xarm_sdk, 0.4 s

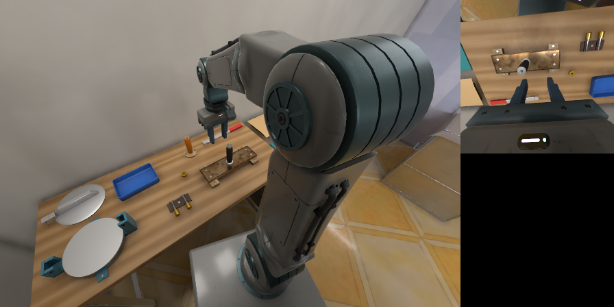R 435 39 182, -1 0 -100, -31 95 0, 40. Camera -1 127 580, 65 -20 -74, -29 -96 0
arm.set_servo_cartesian([434.7, 38.6, 181.7, 179.8, -0.3, -162.0])
arm.set_gripper_position(310)

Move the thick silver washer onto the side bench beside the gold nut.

arm.set_servo_cartesian([433.3, -2.8, 164.0, 180.0, -0.3, -162.1])
